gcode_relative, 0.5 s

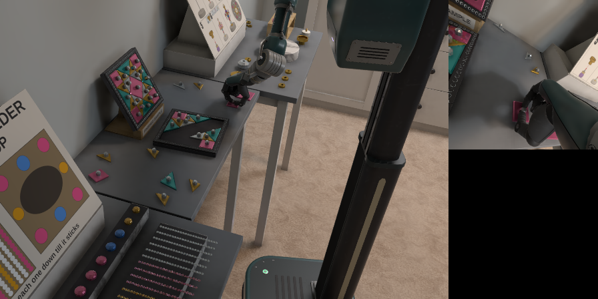R 301 -351 803, 4 -2 -100, 80 -60 5, 2, tips 18 34 106, 19 57 108, 7 44 68, -10 40 60, -21 40 54. Base. Camera 333 1042 1640, -1 -80 -60, -100 -5 8

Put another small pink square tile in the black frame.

G91 G1 X7.6 Y24.4 Z44.9 A0.0 B0.0 C0.7 S0.0
M100 (middle) 0.0 1.1 -2.5
M100 (ring) 0.0 0.9 -0.8
M100 (little) -0.4 1.0 -2.0
